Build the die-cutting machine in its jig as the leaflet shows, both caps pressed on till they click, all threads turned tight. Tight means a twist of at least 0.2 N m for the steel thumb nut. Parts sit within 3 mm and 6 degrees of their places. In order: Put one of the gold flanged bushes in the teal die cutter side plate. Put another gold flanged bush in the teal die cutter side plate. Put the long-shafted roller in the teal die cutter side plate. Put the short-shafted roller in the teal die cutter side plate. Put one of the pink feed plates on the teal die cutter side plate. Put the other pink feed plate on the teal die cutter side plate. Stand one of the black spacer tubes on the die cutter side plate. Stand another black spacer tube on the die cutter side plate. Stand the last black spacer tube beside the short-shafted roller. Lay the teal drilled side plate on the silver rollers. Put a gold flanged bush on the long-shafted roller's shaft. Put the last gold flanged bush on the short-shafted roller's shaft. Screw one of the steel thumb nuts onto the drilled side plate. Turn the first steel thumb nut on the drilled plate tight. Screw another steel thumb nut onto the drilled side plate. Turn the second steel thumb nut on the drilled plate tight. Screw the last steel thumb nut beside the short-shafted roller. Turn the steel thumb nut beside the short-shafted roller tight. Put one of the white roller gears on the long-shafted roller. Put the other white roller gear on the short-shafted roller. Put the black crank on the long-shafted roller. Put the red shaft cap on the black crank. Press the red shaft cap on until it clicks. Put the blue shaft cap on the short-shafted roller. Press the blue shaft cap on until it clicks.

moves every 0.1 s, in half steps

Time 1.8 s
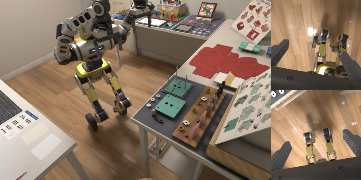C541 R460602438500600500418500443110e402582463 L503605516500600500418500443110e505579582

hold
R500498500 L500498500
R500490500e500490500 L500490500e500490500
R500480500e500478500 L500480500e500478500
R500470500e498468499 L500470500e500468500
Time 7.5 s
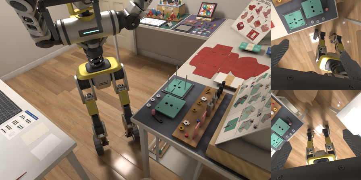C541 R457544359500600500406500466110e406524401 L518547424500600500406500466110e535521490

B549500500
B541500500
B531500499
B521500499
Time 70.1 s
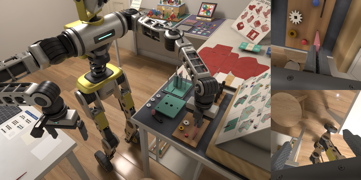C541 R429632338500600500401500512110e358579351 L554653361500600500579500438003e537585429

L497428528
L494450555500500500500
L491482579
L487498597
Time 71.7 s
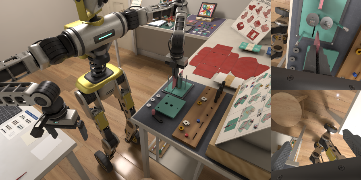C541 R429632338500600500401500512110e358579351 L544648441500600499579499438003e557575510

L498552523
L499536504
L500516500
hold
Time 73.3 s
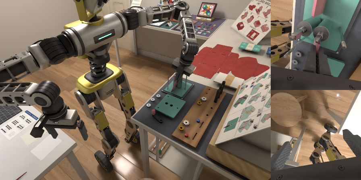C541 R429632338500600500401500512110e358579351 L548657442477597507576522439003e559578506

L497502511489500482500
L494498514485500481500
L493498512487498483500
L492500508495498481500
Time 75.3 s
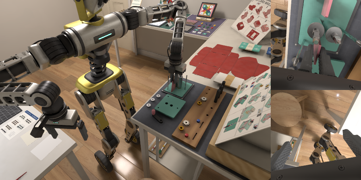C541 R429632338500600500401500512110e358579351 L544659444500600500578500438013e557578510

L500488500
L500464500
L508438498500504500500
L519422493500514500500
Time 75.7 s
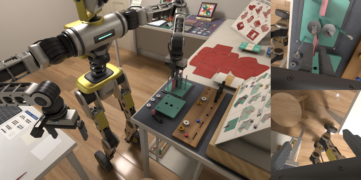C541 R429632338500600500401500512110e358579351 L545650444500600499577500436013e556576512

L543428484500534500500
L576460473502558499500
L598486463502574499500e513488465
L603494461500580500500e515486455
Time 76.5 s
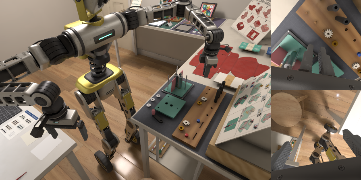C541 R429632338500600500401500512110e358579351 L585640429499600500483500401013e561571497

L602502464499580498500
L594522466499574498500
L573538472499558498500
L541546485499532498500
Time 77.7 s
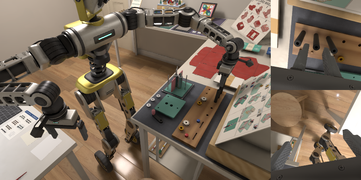C541 R429632338500600500401500512110e358579351 L603651422500600499438500422032e562579479

L499532498
L501530498
L500528500
L500522500
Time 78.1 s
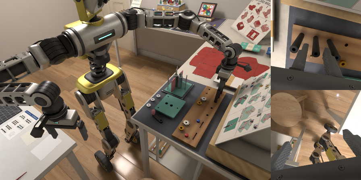C541 R429632338500600500401500512110e358579351 L603657422500600500438500421032e562582477

L500514500
hold
hold
hold
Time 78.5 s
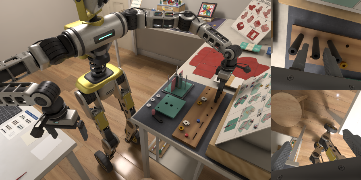C541 R429632338500600500401500512110e358579351 L603658422500600499438500422032e561583477

hold
hold
hold
hold
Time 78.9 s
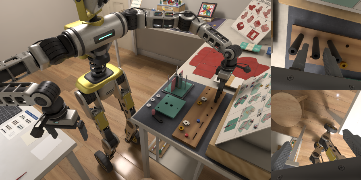C541 R429632338500600500401500512110e358579351 L603658422500600499438500422032e561583477

L500500500502500499468
hold
hold
hold
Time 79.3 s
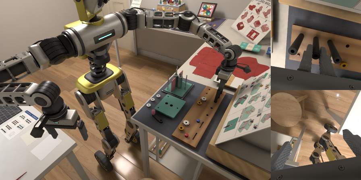C541 R429632338500600500401500512110e358579351 L603658422500600500438500422015e561583476

hold
hold
L500480500
L500458500
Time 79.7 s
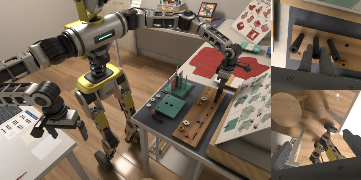C541 R429632338500600500401500512110e358579351 L603655422500600500438500421015e561582477

L499444502e503466512
L490440509
L465448532
L439460556
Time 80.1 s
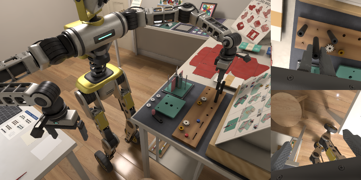C541 R429632338500600500401500512110e358579351 L598644426501600500438501422015e562575484

L426466570
L423468573
L422470571
L422468571
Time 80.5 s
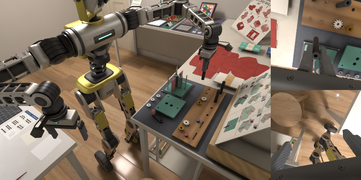C541 R429632338500600500401500512110e358579351 L582637442501600500438500422015e558572507

L422468571
L423468573
L423470573
L424470571
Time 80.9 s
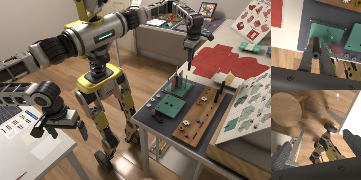C541 R429632338500600500401500512110e358579351 L565630457501600500438500422015e549575525

L424472571
L429480567
L456506543
L481530515
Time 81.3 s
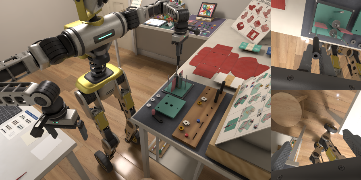C541 R428632338500600500401500512110e358579351 L553629468501600500438500421015e538579539

L497528503
hold
hold
hold
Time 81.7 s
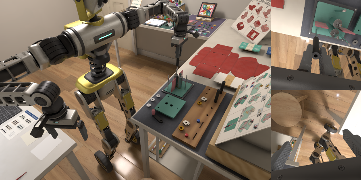C541 R429632338500600500401500512110e358579351 L553631469500600500438500422015e538579539

hold
hold
hold
L501504498
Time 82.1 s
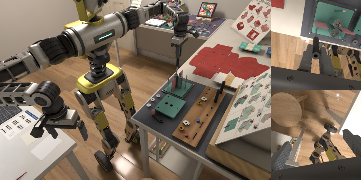C541 R429632338500600500401500512110e358579351 L553631469500600500438500422015e538579539

L501508498
L502508499
L502506499
L502504499
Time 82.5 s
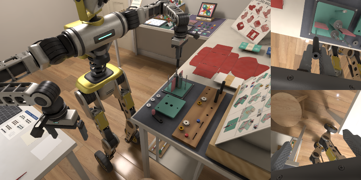C541 R429632338500600500401500512110e358579351 L553633468500600500438500422015e538579539

L499504498
hold
L498502499
L498504499
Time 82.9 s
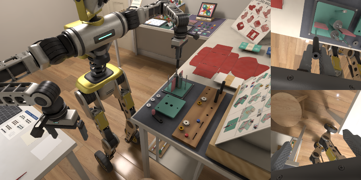C541 R429632338500600500401500512110e358579351 L553633468500600500438501421015e538579538

L499508496501500498500
L498510494503500497500
L496510495503500497500
L497508497
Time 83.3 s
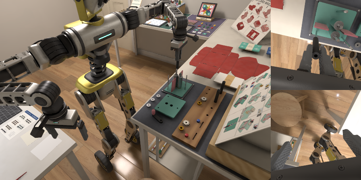C541 R429632338500600500401500512110e358579351 L553635468503600503438504422015e540578537

L498508499
L500508500
L502508499497500503500
L502508501495500504500
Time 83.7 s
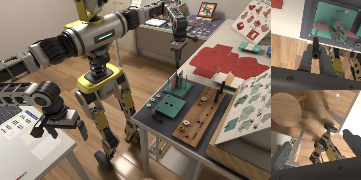C541 R429632338500600500401500512110e358579351 L553637468501600502438503422015e540579537

L503510503495500504500
L503508503497500503500
hold
hold
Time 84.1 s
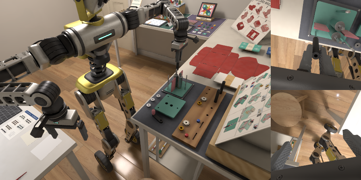C541 R429632338500600500401500512110e358579351 L553638468500600500438500422015e538579538

hold
hold
L500516500
L500534500
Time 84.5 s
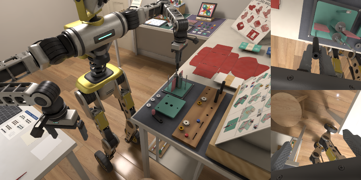C541 R429632338500600500401500512110e358579351 L553641468500600500438500421015e539579538

L500544500
L500544500
L500544500
L500544500
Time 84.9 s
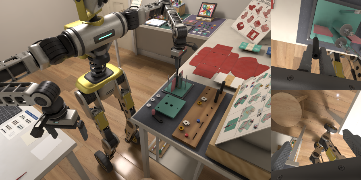C541 R429632338500600500401500512110e358579351 L553650468500600500438500422015e540579537

L500544500
L500542500
L500532500
L500522500
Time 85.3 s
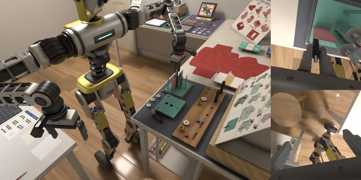C541 R429632338500600500401500512110e358579351 L553658468500600500438500421015e542579535

hold
hold
L500502500
hold
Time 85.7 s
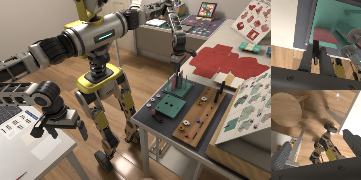C541 R429632338500600500401500512110e358579351 L553659468500600500438500422015e542579535

hold
hold
hold
hold
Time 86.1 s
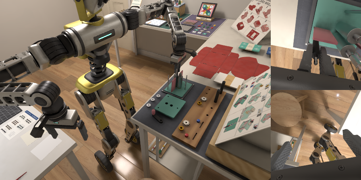C541 R429632338500600500401500512110e358579351 L553659468500600500438500422015e542579535

L500502500500500500517
hold
hold
hold
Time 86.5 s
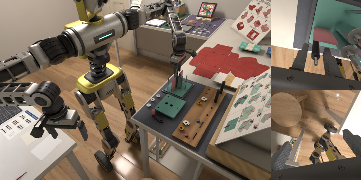C541 R429632338500600500401500512110e358579351 L553659468500600500438500422032e542579535

hold
hold
L500488500
L500464500
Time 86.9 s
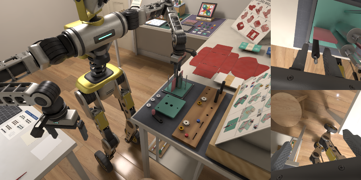C541 R429632338500600500401500512110e358579351 L553657468500600500438500421032e542579535

L501438498
L505416495
L519420478
L542448449
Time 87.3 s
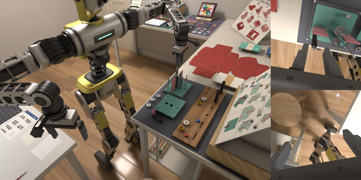C541 R428632338500600500401500512110e358579351 L556641465500600500438500422032e541578536

L560478423
L568494415
L568498415e552486411
L568498415e546484411
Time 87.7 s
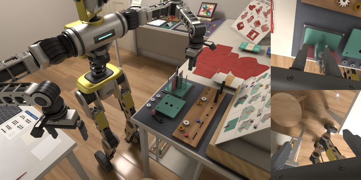C541 R429632338500600500401500512110e358579351 L571640447500600500438500422032e554576519

L568498415
L567500418
L569500417
L569500417
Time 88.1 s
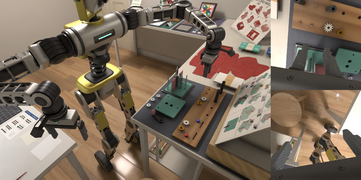C541 R429632338500600500401500512110e358579351 L585639428499600501438500421032e561574498

L565508420
L560526425
L547542444
L526548472
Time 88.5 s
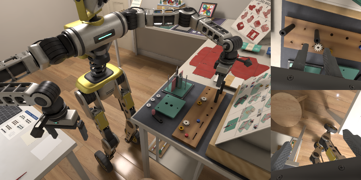C541 R429632338500600500401500512110e358579351 L596645414499600500438500422032e562578477

L511540493
L504520501
hold
L500500500
hold
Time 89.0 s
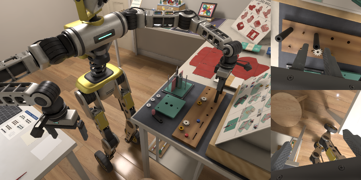C541 R429632338500600500401500512110e358579351 L597649414500600500438500422032e561580475

L500506500
L499518498
L499528498
L499532498
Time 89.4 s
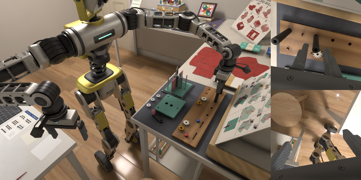C541 R429632338500600500401500512110e358579351 L597653413500600500438500422032e561582474

L500530500e497506497
L500526500
L500518500
hold
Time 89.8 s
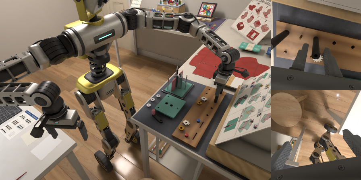C541 R429632338500600500401500512110e358579351 L597658413500600500438500421032e561584473

hold
hold
L500500500500500500468
hold
hold
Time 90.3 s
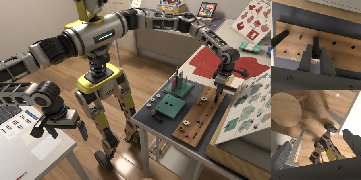C541 R429632338500600500401500512110e358579351 L597658413500600500438500422015e561584473

hold
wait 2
L500480500
L500460500
L498444501
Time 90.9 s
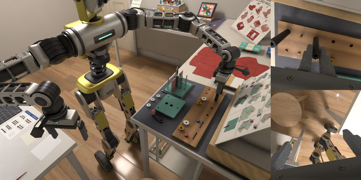C541 R429632338500600500401500512110e358579351 L597654413500600500438500422015e561582474

L489438507
L459446524
L426460541
L410466551
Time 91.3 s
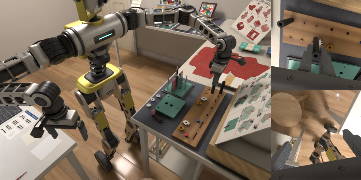C541 R429632338500600500401500512110e358579351 L588643418501600500438500422015e562576484

L408468552
L408470550
L406470551e487484566
L406468551
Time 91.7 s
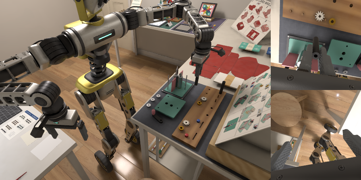C541 R429632338500600500401500512110e358579351 L569636429501600500438500422015e560573500

L407468552
L408470552
L408470550
L408472550
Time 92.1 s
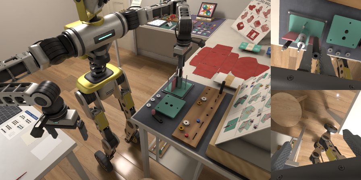C541 R429632338500600500401500512110e358579351 L549629440501600500438500422015e556572512

L415480546
L446508529
L478530512
L495526504
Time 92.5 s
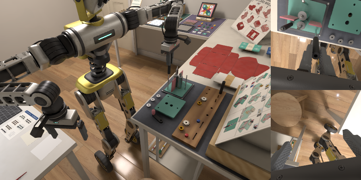C541 R429632338500600500401500512110e358579351 L537630447500600500438500422015e554573517

L500510500
hold
hold
hold
L500502500498500501500
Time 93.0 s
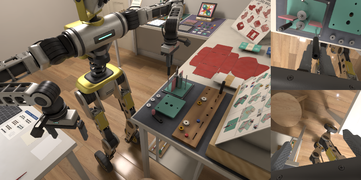C541 R429632338500600500401500512110e358579351 L537631447500600500438500422015e554574517

L500506500
L500508500
L502508499
L501506498
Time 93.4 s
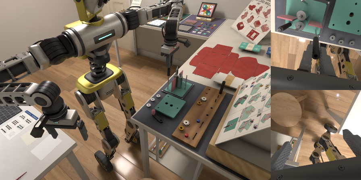C541 R429632338500600500401500512110e358579351 L537633447500600499438499422015e554574517

hold
L499502498
L498502501
L498506499501500498500
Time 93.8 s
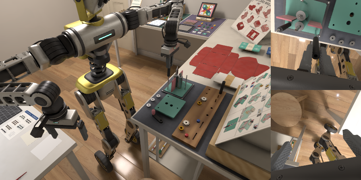C541 R429632338500600500401500512110e358579351 L537633447500600500438500422015e554574517

L497508497
L496508495503500497500e507490481
L498508494503500497500
L499508496
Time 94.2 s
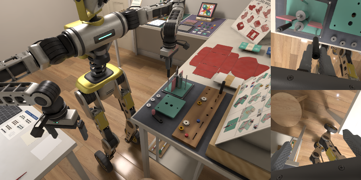C541 R429632338500600500401500512110e358579351 L536635446502600503438504421015e556573514

L499510496
L499508498
L500508500496500501500
L502508501495500504500
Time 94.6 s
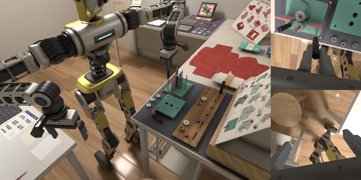C541 R429632338500600500401500512110e358579351 L536637446502600502438503421015e556574514

L503508503495500504500
L503506503495500504500
hold
L500502500500500500500
